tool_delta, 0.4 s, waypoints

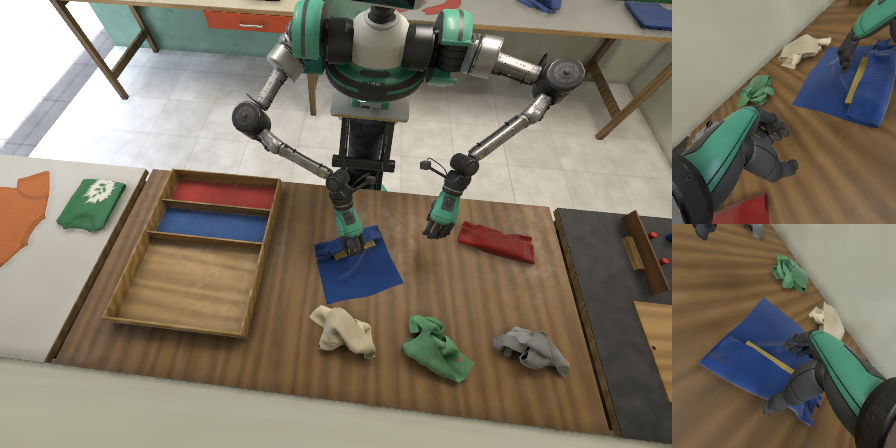R 64 904 441, 1 100 1, 37 1 -93, 92, tips 15 -6 125, 21 100 125, 4 100 126, -13 101 122, -28 100 105. L 303 851 458, -9 100 2, 29 0 96, 40, tips 14 -19 125, 21 -74 126, 4 -74 125, -13 -74 121, -28 -77 109. Base. Camera 962, 1 88 48, 100 -1 0

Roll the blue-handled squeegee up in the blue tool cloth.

R504502540500500500499t500500500i500500500m500500500r500500500l500499501 L497502499500500500499t500500500i500500500m500500500r500500500l500500500 B500500500
